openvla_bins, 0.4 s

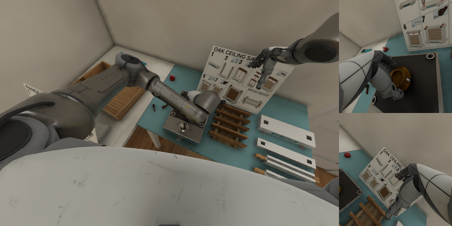R 358 -160 478, 0 47 88, 17 -87 46, 104, tips 9 -10 133, 25 112 135, 7 113 135, -11 113 131. L 140 -45 681, 0 47 88, 25 86 -45, 70, tips 12 -8 134, 25 -94 135, 7 -94 135, -11 -44 71. Base. Head 10 62. Camera 665, 0 -47 -88

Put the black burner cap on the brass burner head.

128 128 128 128 128 128 255 128 128 128 128 128 128 128 128 128 128 128 128 126 118 113 128 128 128 186 128 131 128 128 125 128 128 125 128 128 128 128 128 128 128 128 128
